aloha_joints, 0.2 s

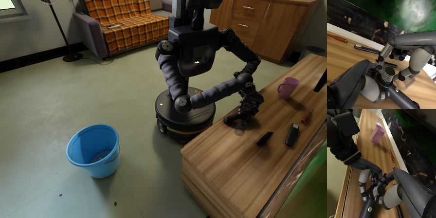R joints 60 11 -62 98 60 -77 3, 477 103 551, -1 -1 -100, 34 94 -1, 25, tips 15 25 124, 24 65 125, 5 65 126, -10 43 56, -22 42 51. L joints 25 54 -63 131 -15 -53 142, 476 103 505, 44 -75 -50, -86 -51 0, 46, tips 15 -14 124, 21 -74 126, 4 -76 125, -12 -74 122, -27 -72 109. Torso joints 290. Base. Camera 858 -634 1171, -66 32 -68, 46 89 -2
[0.437, 0.949, -1.103, 2.282, -0.265, -0.921, 2.480, 0.48, 0.015, -0.014, 0.124, 0.021, -0.074, 0.126, 0.004, -0.076, 0.125, -0.012, -0.074, 0.122, -0.027, -0.072, 0.109, 1.045, 0.194, -1.075, 1.712, 1.040, -1.338, 0.055, 0.26, 0.015, 0.025, 0.124, 0.024, 0.065, 0.125, 0.005, 0.065, 0.126, -0.010, 0.043, 0.056, -0.022, 0.042, 0.051, 0.290, 0.000, 0.000, 0.000]

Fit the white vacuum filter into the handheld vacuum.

[0.437, 0.950, -1.102, 2.279, -0.263, -0.918, 2.482, 0.32, 0.018, -0.051, 0.114, 0.020, -0.054, 0.121, 0.004, -0.066, 0.123, -0.012, -0.068, 0.121, -0.027, -0.072, 0.109, 1.030, 0.195, -1.083, 1.705, 1.030, -1.323, 0.048, 0.11, 0.017, 0.058, 0.112, 0.021, 0.047, 0.119, 0.006, 0.047, 0.117, -0.010, 0.043, 0.056, -0.022, 0.042, 0.051, 0.290, 0.000, 0.000, 0.000]
